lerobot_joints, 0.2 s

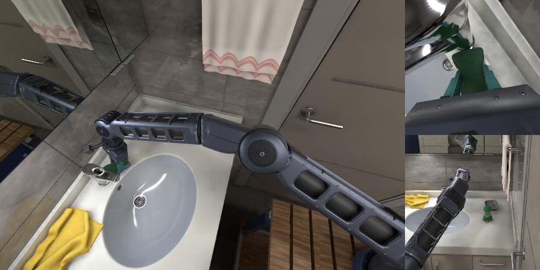R joints -67 74 44 39 -25 68 -66, 243 949 876, -31 15 -94, 43 90 0, 45. Camera 50 505 1553, 55 16 -82, 29 -96 0
{"j1.pos": -67.3, "j2.pos": 74.4, "j3.pos": 44.3, "j4.pos": 38.8, "j5.pos": -25.0, "j6.pos": 68.0, "j7.pos": -66.4, "grip.pos": 41}

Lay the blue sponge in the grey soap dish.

{"j1.pos": -70.0, "j2.pos": 78.0, "j3.pos": 44.2, "j4.pos": 29.0, "j5.pos": -24.8, "j6.pos": 72.8, "j7.pos": -69.0, "grip.pos": 39}
